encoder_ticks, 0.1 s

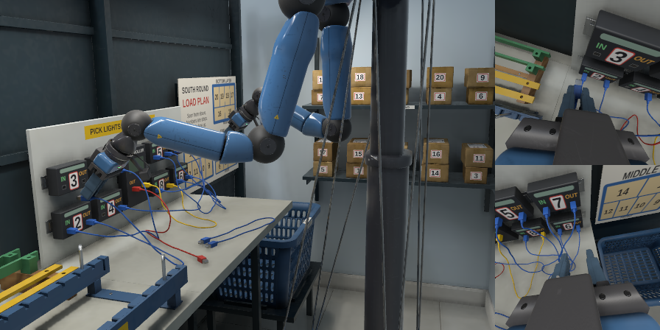R joints 18 -9 124 13 -72 -17, 505 -303 248, 70 0 -71, -1 -100 0, 34. L joints 25 9 98 12 -69 -19, 594 406 206, 64 8 -76, 12 -99 0, 15. Torso joints 826. Base. Camera -189 1410 495, 33 -93 -19, -94 -33 -3
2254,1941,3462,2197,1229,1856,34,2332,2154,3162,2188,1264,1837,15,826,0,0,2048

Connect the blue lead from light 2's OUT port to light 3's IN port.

2253,1942,3462,2197,1229,1857,34,2324,2193,3142,2230,1228,1783,0,826,0,0,2048
